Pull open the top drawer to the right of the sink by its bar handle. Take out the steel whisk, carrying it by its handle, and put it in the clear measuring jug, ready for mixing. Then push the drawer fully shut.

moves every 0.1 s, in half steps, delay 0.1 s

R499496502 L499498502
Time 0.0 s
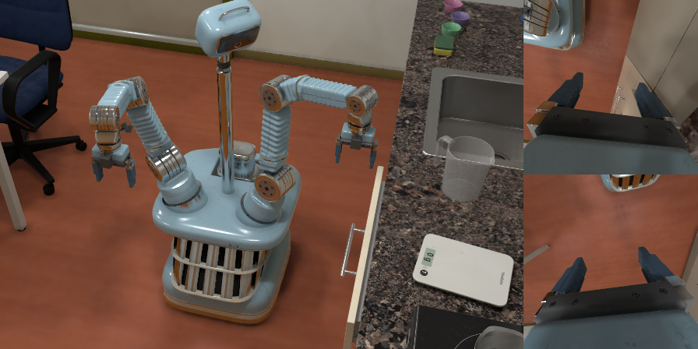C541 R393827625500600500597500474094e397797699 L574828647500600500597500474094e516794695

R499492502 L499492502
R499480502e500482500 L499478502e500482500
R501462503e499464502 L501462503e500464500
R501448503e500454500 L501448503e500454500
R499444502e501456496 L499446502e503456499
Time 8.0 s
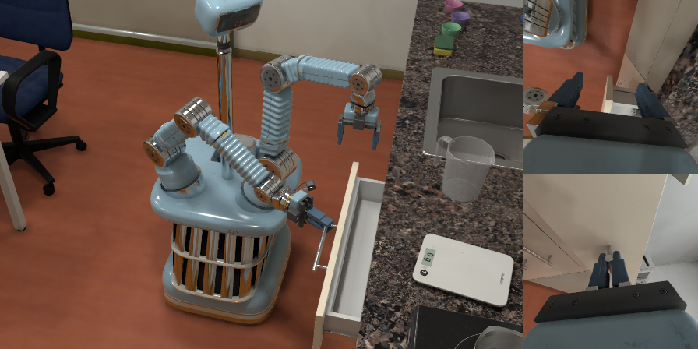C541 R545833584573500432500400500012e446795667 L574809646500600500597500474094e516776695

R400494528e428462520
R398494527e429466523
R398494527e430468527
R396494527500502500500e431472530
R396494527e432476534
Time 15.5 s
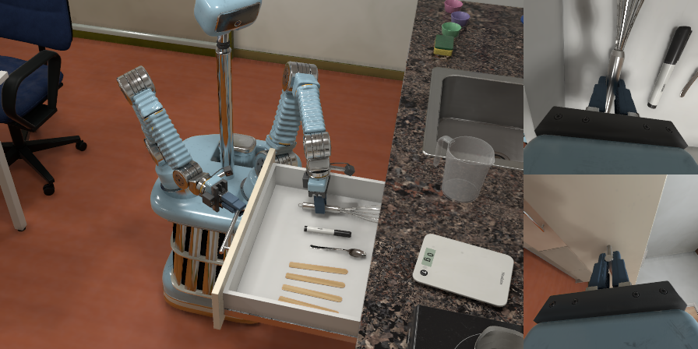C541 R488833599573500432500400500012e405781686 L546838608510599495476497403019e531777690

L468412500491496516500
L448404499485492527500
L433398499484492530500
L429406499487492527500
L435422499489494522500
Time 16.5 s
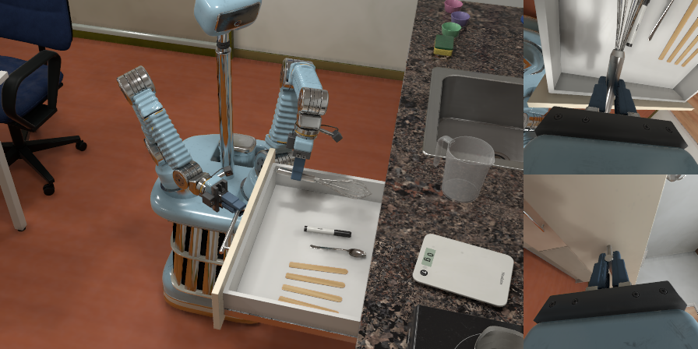C541 R488833599573500432500400500012e405781685 L526807607483596479487477403019e529777694

L511470510491496503500
L526440517481492506500
L537414527471488511500
L541404528468486515500
L546396532466484514500e491506535
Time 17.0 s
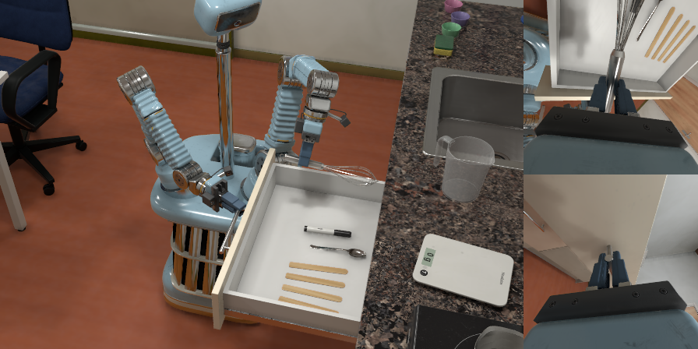C541 R488833599573500432500400500012e405781685 L533792611478590461497460409019e528778702

L546394532466484514500e494504525
L547394530466486514500e500504519
L547394530465486516500
L550396527465484516500
L551400523465484516500
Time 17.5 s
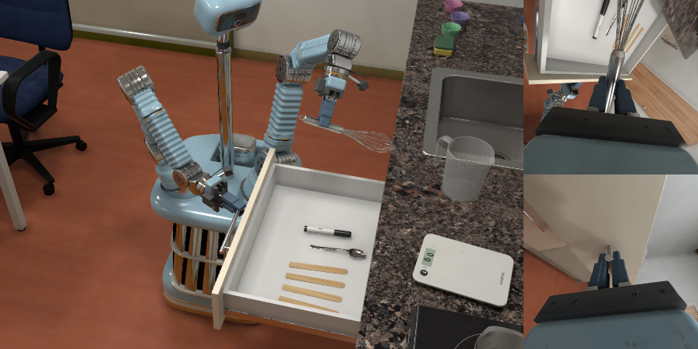C541 R488833599573500432500400500012e405781685 L546766619474570433516435426019e528779707

L554406516466486514500
L556410510466486514500
L560414503463484515500
L562420497463484515500
L564428492465484516500e519502487
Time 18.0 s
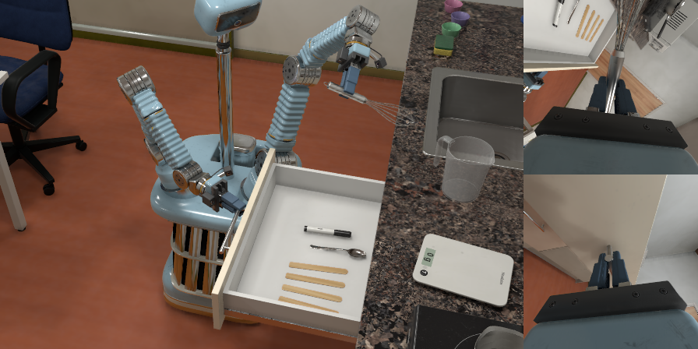C541 R488833599573500432500400500012e405781685 L561743621477542412534419452019e535780704

L566434484465484516500e518502483
L571440475463484515500
L574448468463484515500
L578456461465484516500
L581464453465484516500
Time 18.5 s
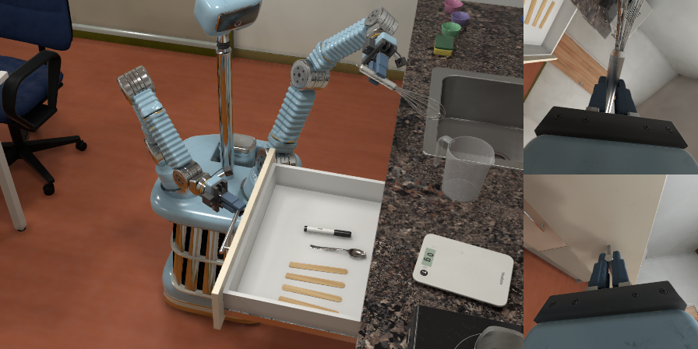C541 R488833599573500432500400500012e405781685 L580729614486510402550415484019e541781700

L585474442466484514500
L585482435466484514500
L570490441473486512500
L553496454480490510500
L529498476488494504500
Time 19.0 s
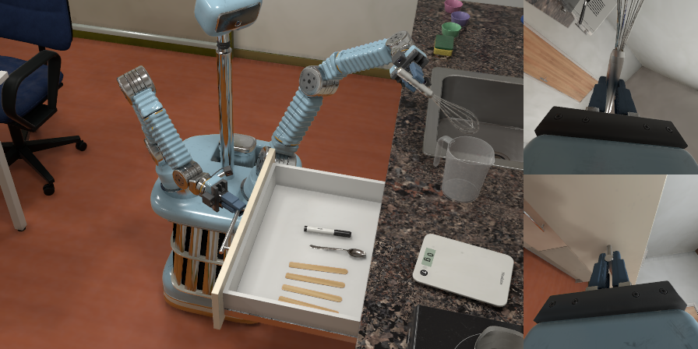C541 R488833599573500432500400500012e405781686 L600726600497484401560421511019e548783693

L509498491
hold
hold
hold
hold
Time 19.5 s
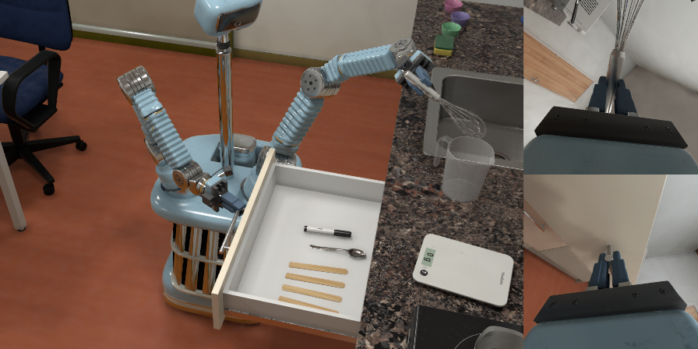C541 R488833599573500432500400500012e405781686 L601726598498482402560421514019e548783693

hold
L495496503
hold
L497496503
hold
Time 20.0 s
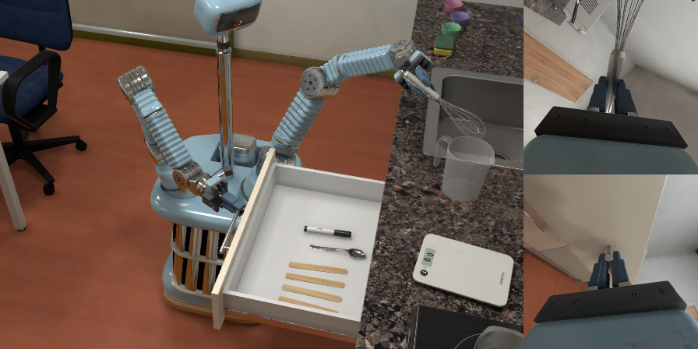C541 R488833599573500432500400500012e405781686 L601726598498482402560421513019e548783693

hold
L515516499501500511500
L532540494503500522500e499498496
L547560491507500530500
L554570489509500535500
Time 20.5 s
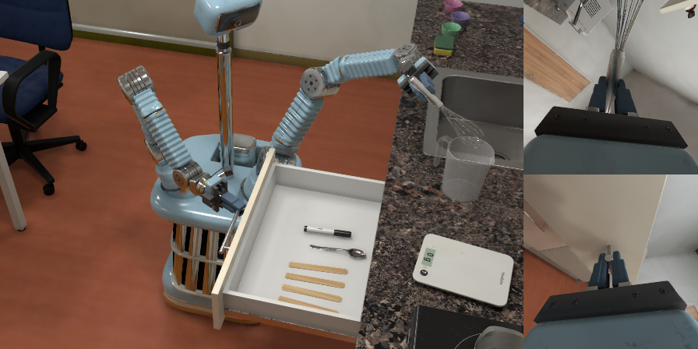C541 R488833599573500432500400500012e405781686 L607734597501484401570430512019e548783692

L559576488509500537500
L557574487507498536500
L545560492507498530500
L532546494505500523500
L522532497503500516500
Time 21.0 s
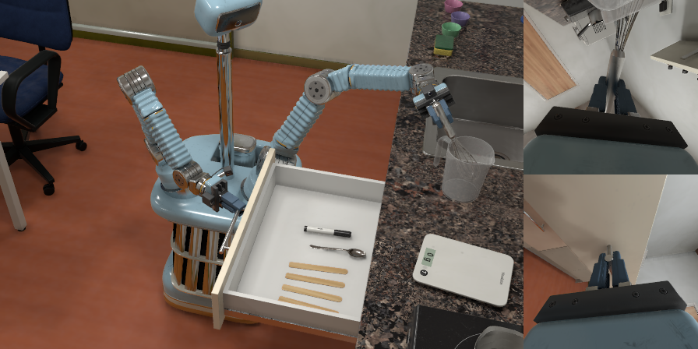C541 R488833599573500432500400500012e405781686 L620752594504491400588452508019e550783686

L517524499503500511500
L508512501
L502502501501500503540
L497496501500500500540
L497496503500500500540
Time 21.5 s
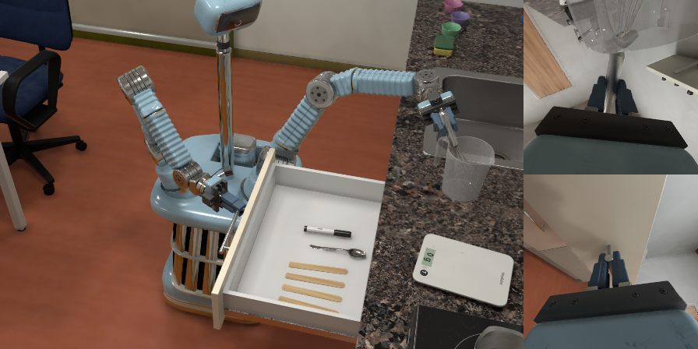C541 R488833599573500432500400500012e405781686 L622755593504493400590457507036e551784684

L497496503500500500540
L499496504500500500533
L499496502
hold
hold
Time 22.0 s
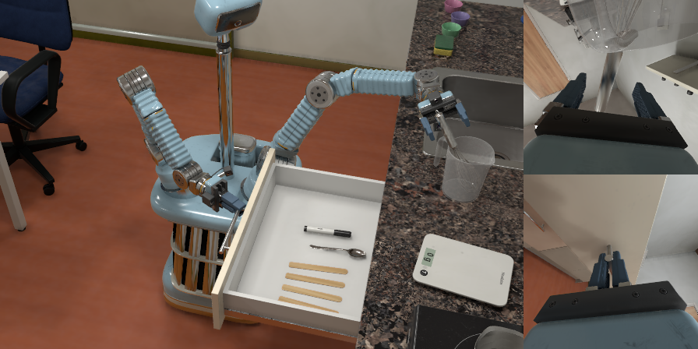C541 R488833599573500432500400500012e405781686 L622755593504493400590457507084e551784683

L497496503
hold
hold
hold
R519496494 L496498532500500500510
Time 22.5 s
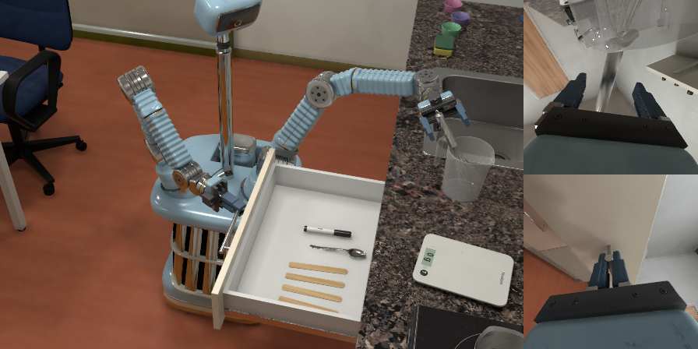C541 R488833599573500432500400500012e405781686 L622755593504493400590457507084e551784684

R544496487 L495498566
R572494480 L495498597
R587494474 L487500608
R594494472 L473492613
R594494472e571516465 L458486606e456502582
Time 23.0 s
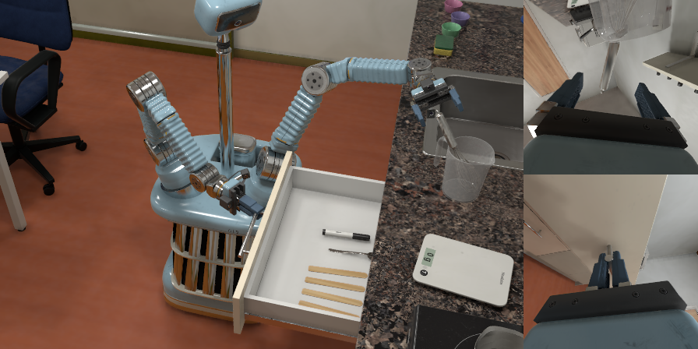C541 R506833594573500431500400500012e417783677 L620756616505493400590457508094e547784704

R594494472e574520468 L457486585e456500561
R594494472e573524470 L463488561
R596494471e571528471 L479492533
R596494471e572532473 L490496511
R594494470
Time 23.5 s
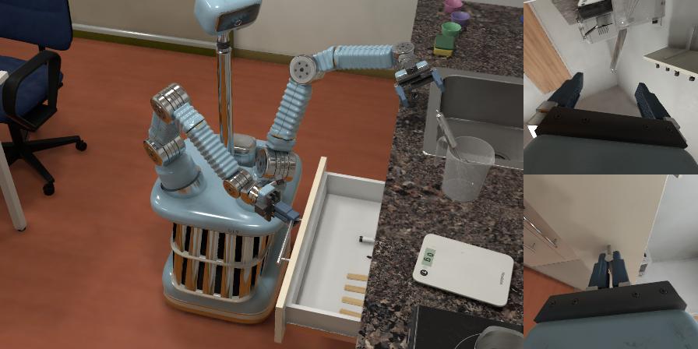C541 R532833587573501431501400500012e436790670 L613754630505493400590457507094e539784715

R594494472
R594494472
R594494472
R594494472
R592494472 L497496501
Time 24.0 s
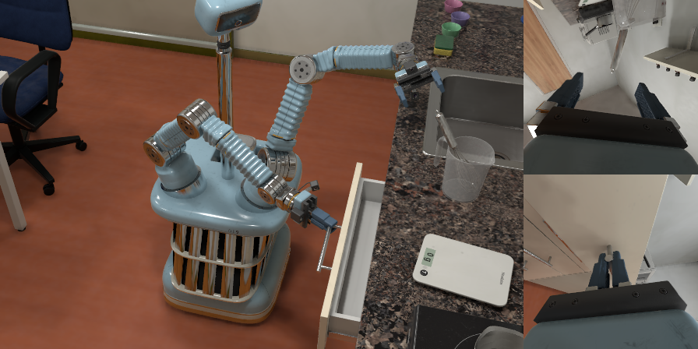C541 R558833580573501431501400500012e456802665 L613754630505493400590457507094e539784715

R587494472e578568492
R581494472
R567494476
R551494481
R533494484
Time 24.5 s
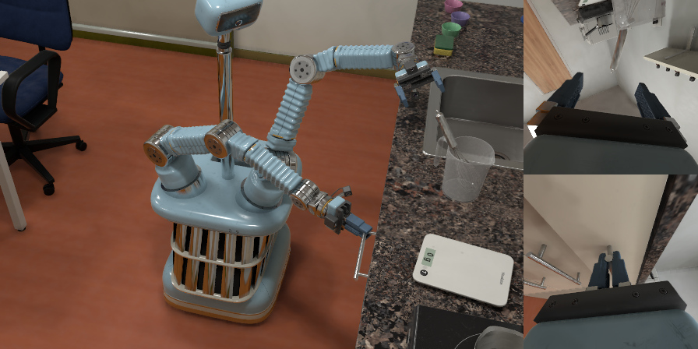C541 R579833574573501432501400499012e474820664 L613754630505493400590457507094e539784715

R525494487
R520494485
R514494490
R504494495
L501498498
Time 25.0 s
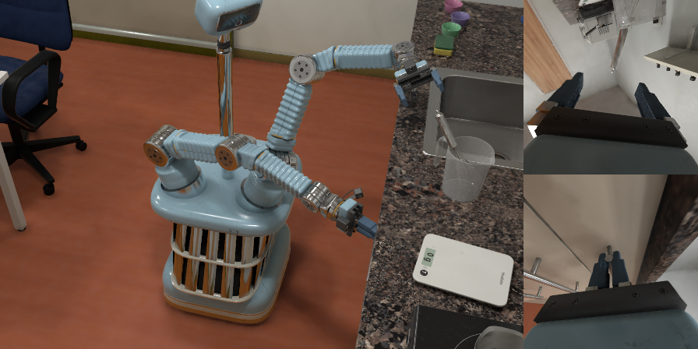C541 R585833573573501432501400500012e480831664 L612753630504493400590457507094e539784715

R502494494
hold
L498498499
L498498499
R502494494499502497522
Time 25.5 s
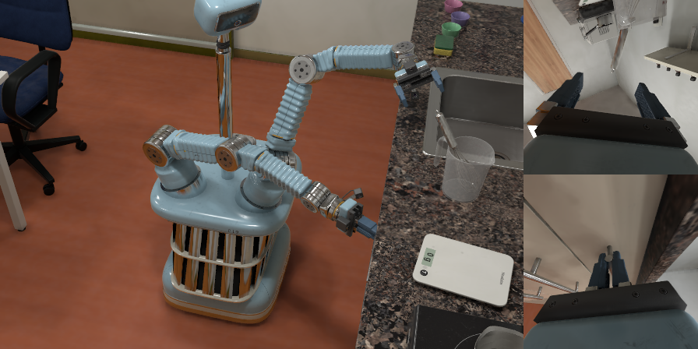C541 R585833573573501432501400500012e480831664 L612754630504493400590457507094e539784714

hold
hold
hold
L494494504
hold
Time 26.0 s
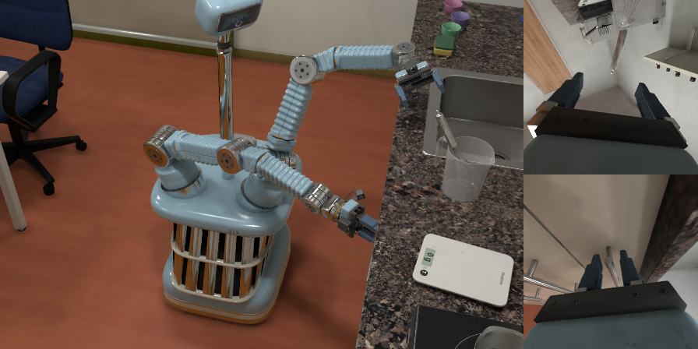C541 R586833572573500432500400500034e481833664 L613754630504493400590457507094e539784715

hold
hold
R487496508
R473496523
R456496542500500500540
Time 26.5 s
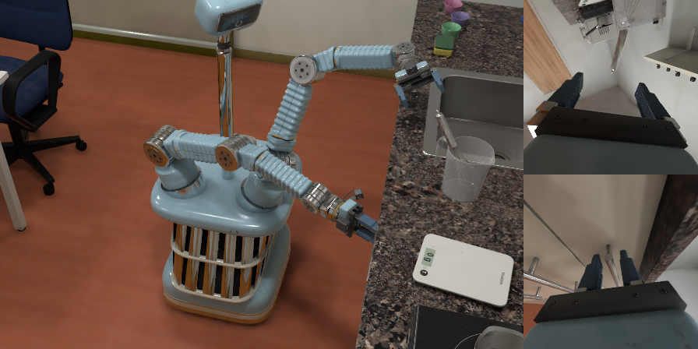C541 R583833573573500431500400500034e478826664 L613754630504493400590457507094e539784715

R445496558500500500540
R436496565500500500540
R434498565500500500540
R442498554500500500527
R454498542
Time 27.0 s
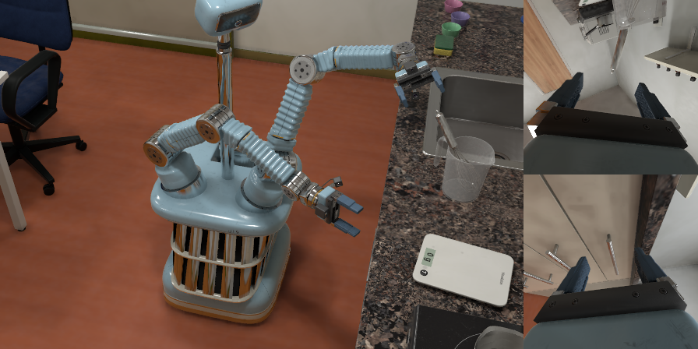C541 R568832589573499431499400501094e464803671 L613754630504493400590457507094e539784715

R471498524
R486498510
R497498503
hold
hold
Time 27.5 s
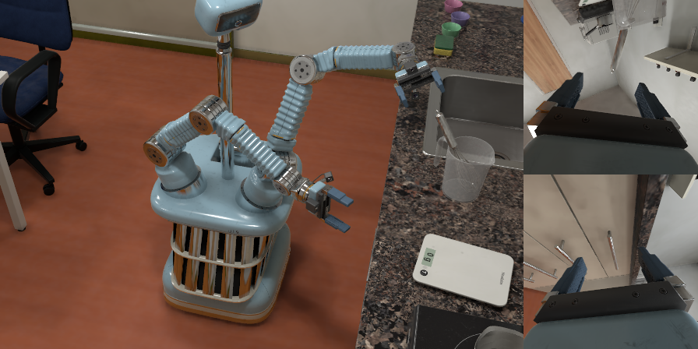C541 R564833592573499431500400500094e461800673 L613754630504493400590457507094e539784715

R498496499
hold
hold
R500496500
Re507502504
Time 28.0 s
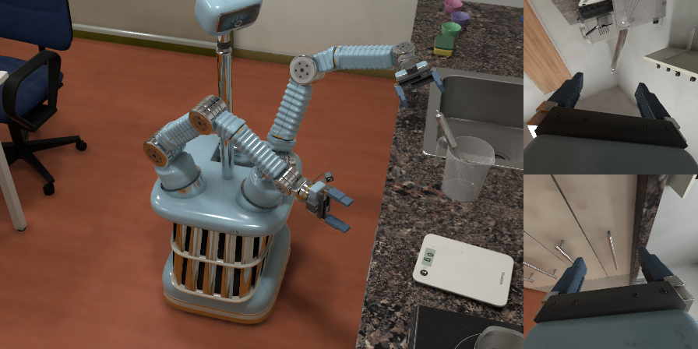C541 R564833592573499431500400500094e461800673 L613754630504493400590457507094e539784715

hold
hold
hold
hold
hold
